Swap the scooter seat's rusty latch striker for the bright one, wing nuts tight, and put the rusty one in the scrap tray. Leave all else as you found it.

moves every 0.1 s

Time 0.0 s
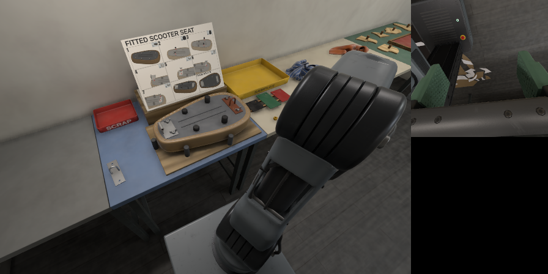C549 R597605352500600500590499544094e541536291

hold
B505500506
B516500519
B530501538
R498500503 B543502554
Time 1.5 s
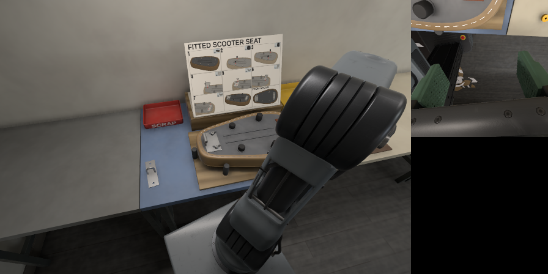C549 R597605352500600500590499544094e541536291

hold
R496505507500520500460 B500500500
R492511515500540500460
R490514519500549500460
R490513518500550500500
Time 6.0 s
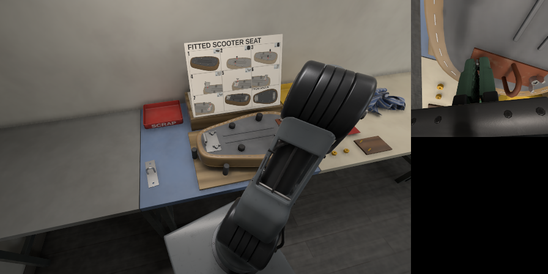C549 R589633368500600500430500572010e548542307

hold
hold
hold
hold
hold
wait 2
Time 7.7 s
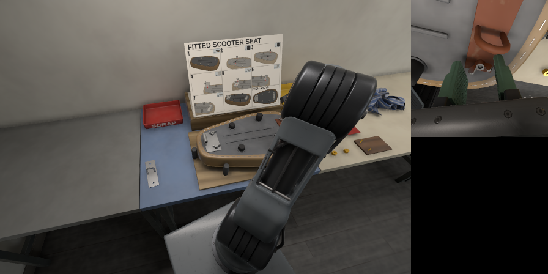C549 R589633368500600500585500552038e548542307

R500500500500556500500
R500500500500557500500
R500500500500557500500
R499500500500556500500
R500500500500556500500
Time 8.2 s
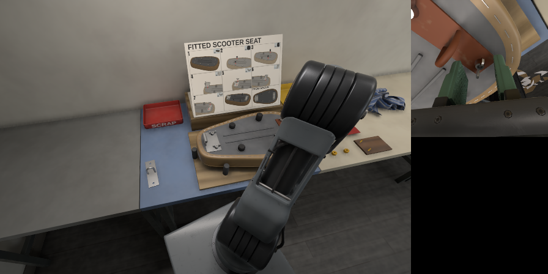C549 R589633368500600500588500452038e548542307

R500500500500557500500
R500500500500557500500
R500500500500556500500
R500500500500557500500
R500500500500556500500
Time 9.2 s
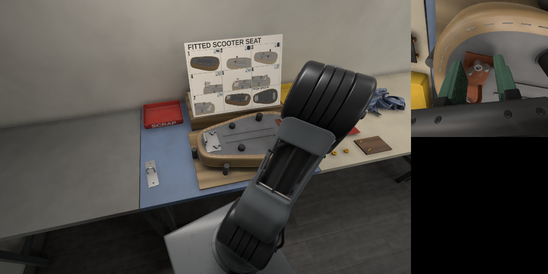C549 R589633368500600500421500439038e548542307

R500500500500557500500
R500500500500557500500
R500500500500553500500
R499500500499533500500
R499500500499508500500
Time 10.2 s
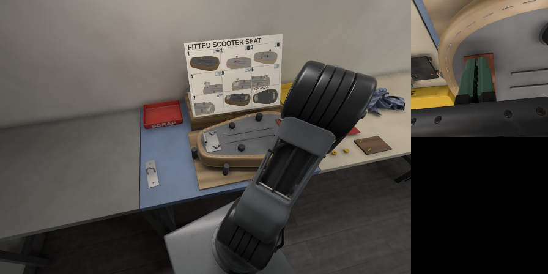C549 R589633368501600500406501465002e548542307

R499500500500442501500
R499500500500442501500
R498500500500442501500
R498500500500443501500
R498500500500442501500
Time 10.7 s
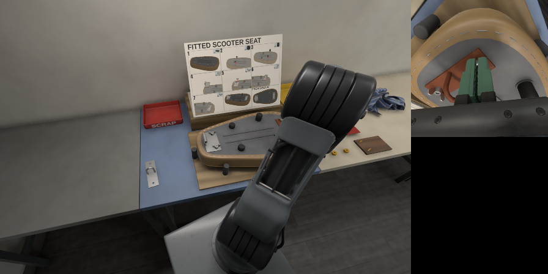C549 R589633368501600500484500401002e548542307

R498500500500442501500
R498500499500442501500
R498500499500443501500
R498500499500443501500
R498500499500442501500
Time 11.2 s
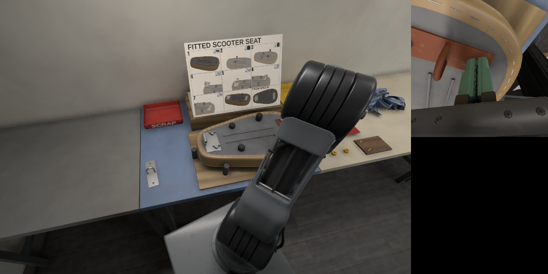C549 R589633368501600501577500436002e548542307

R498500499499442501500
R499500499499442500500
R499500499499442500500
R499500499499442500500
R499500499499443500500
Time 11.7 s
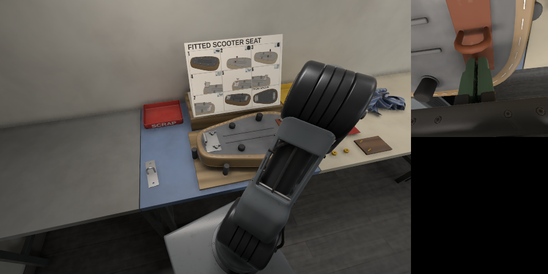C549 R589633369500600501593499536002e548542307

R499500499500443500500
R499500499500442500500
R499500499499443500500
R499500499499443500500
R499500499500442500500
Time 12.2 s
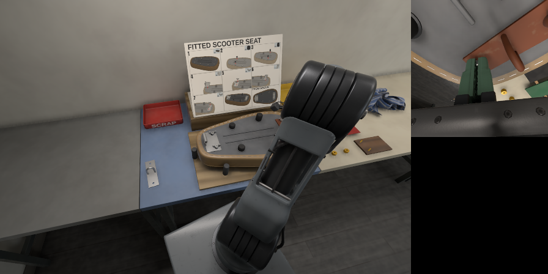C549 R589633368500600500516500599002e548542307

R500500500500442500500
R500500500500443500500
R500500500500447500536
R500500500500466500500
R499500500500487500500
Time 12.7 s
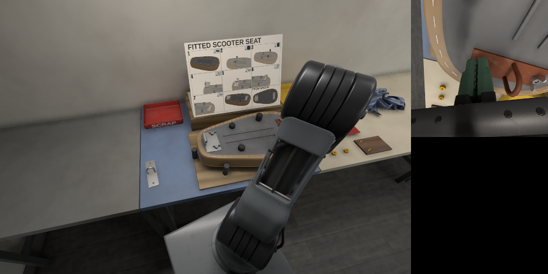C549 R589633368500600500432500573002e548542307

hold
hold
hold
hold
hold
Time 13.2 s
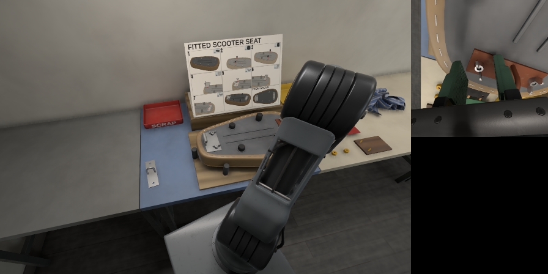C549 R589633368500600500430500571038e548542307

hold
hold
R500500500500523500500
R500500500500547500500
R500500500500557500500
R500500500500556500500
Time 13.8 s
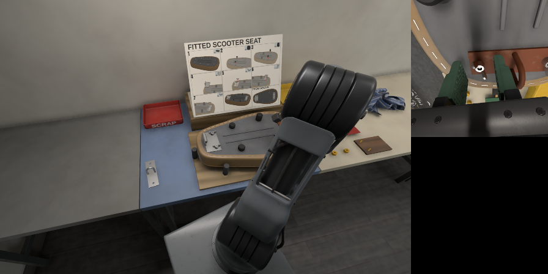C549 R589633368500600500477500597038e548542307

R500500500500557500500
R500500500500556500500
R500499500500557500500
R500499500500557500500
R500500500499557500500
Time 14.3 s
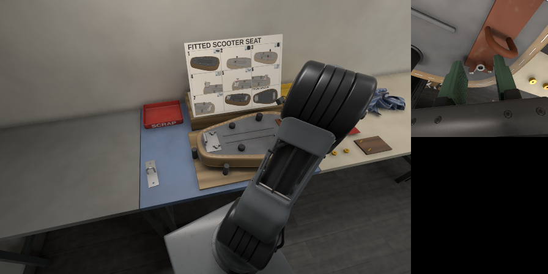C549 R589633368500600500565500576038e548542307

R500500500499556500500
R500500500500556500500
R500500500500557500500
R500500500500557500500
R500500500500557500500
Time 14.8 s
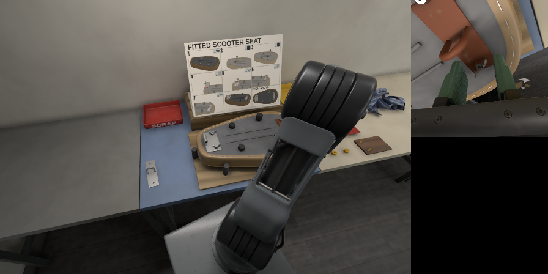C549 R589633368500600500596500471038e548542307

R500500500500556500500
R500500500500556500500
R500500500500557500500
R500500500500557500500
R500500500499556500500
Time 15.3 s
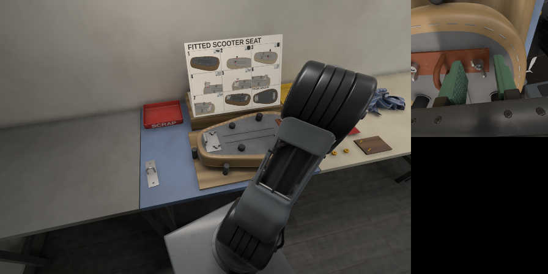C549 R589633368500600500523500403038e548542307

R500500500499556500500
R500500500500557500500
R500500500500557500500
R500500500500557500500
R500500500500556500462
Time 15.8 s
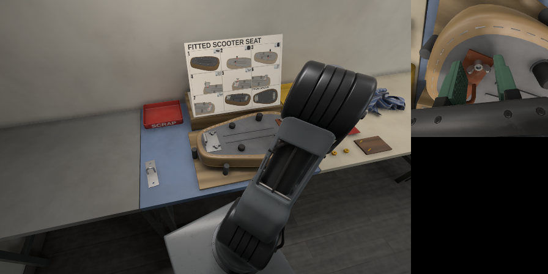C549 R589633368500600500428500431038e548542307

R500500500500557499500
R500500500500557499500
R500500500500556500500
R500500500500553500500
R500500500500533500500
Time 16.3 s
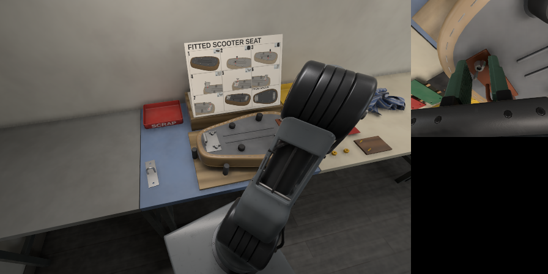C549 R589633368500600500404500527022e548542307

R499500501500508500500
R499499500500479500500
R499500500500456500500
R499500500500445500500
R499499500500442501500
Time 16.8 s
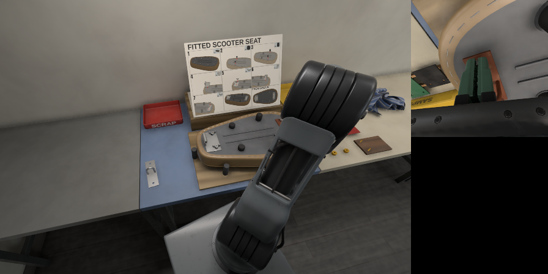C549 R589633368501600500401501485002e548542307

R499499500500442501500
R499499500500442500500
R499499500500442500500
R499499500500442500500
R499499500500443500500
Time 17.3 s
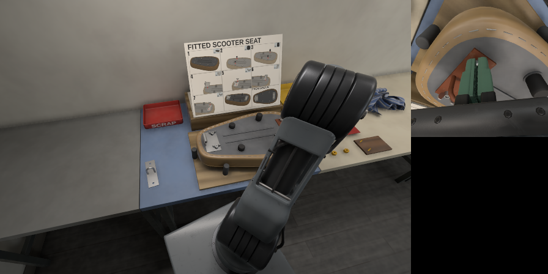C549 R589633368500600500464500407002e548542307

R498499500500442501500
R498499500500443501500
R498499500500442501500
R498499499500443501500
R498499499500443501500
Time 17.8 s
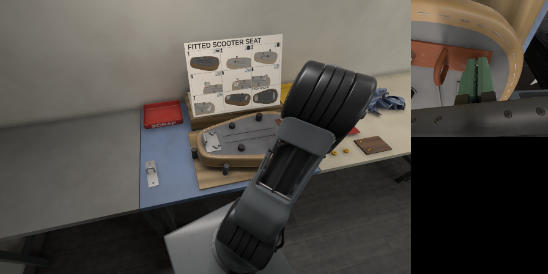C549 R589633368500600500562500422002e548542307

R498499499500443500500
R499499499500442500500
R499499499500442500500
R499499499500443500500
R499499499500442500500
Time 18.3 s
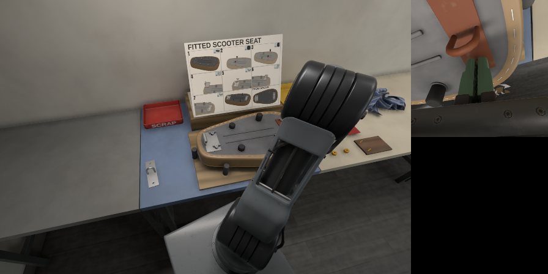C549 R589633368500600501599500515002e548542307

R499499499500442500500
R499499499500443500500
R499499499500442500500
R499499499500442500500
R499499499500443500500
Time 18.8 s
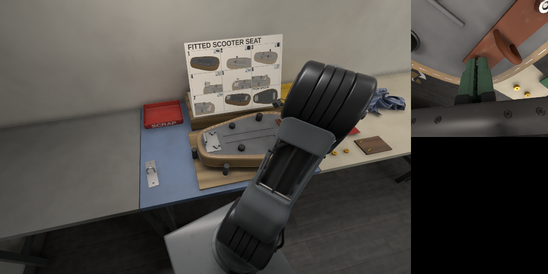C549 R589633368500600501537499593002e548542307

R499499499500442500500
R499499500500443500500
R500499500500443500500
R500499500500447500536
R500499500500466500500
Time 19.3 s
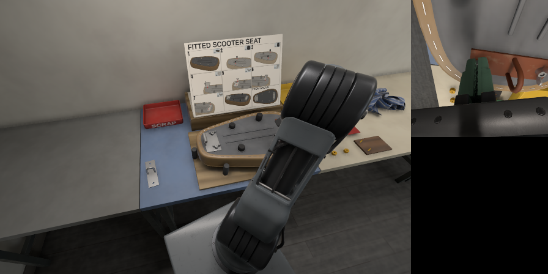C549 R589633368500600500439500579002e548542307

hold
R499499500500498500500
hold
hold
hold
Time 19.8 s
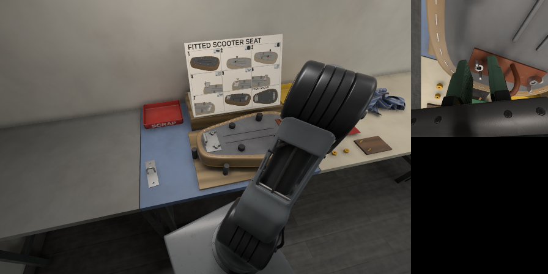C549 R589632368500600500430500572024e548542307

hold
hold
hold
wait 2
R500500500500523500500
R500500500500547500500
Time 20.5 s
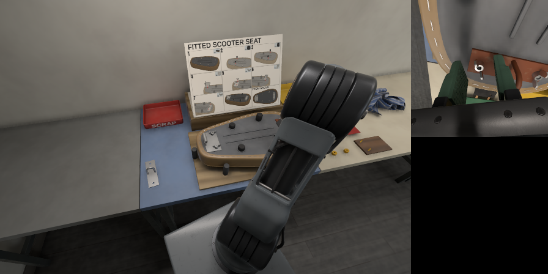C549 R589633368500600500448500586038e548542307

R500500500500556500500
R500500500500556500500
R500500500500557500500
R500500500499557500500
R500500500499557500500
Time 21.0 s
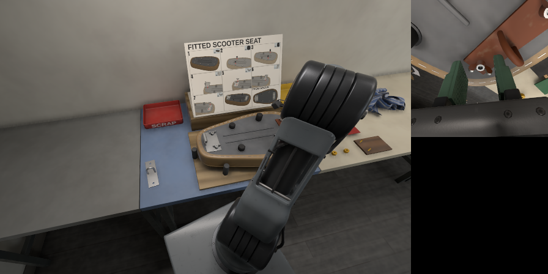C549 R589633368500600500548500588038e548542307

R500500500500556500500
R500500500500557500500
R500500500500557500500
R500500500500557500500
R500500500500557500500
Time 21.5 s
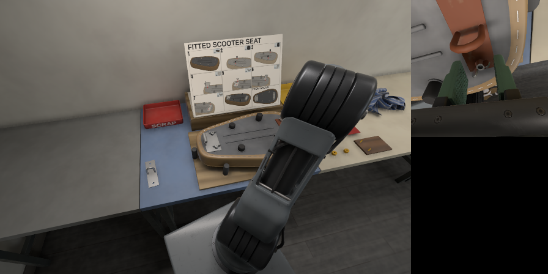C549 R589633368500600500600500502038e548542307

R500500500499556500500
R500500500499556500500
R500500500500556500500
R500500500500556500500
R500500500500557500500
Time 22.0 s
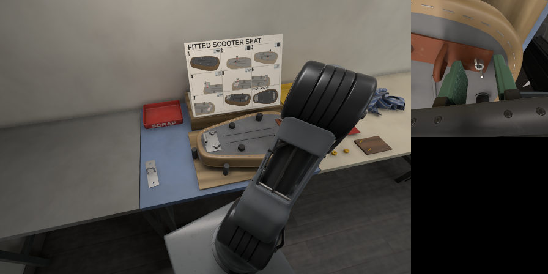C549 R589633368500600500561500421038e548542307

R500500500500557500500
R500499500500557500500
R500499500500557500500
R500500500500556500500
R500500500499557500500
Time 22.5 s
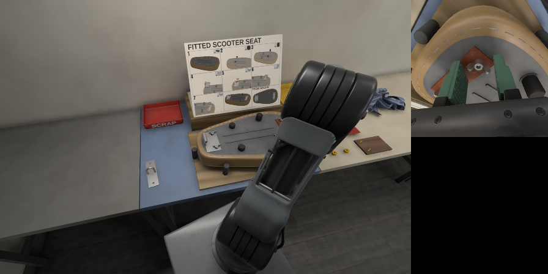C549 R589633368500600500452500412038e548542307

R500500500499556500500
R500500500500557500462
R500500500500557499500
R500500500500557499500
R500500501500556500500
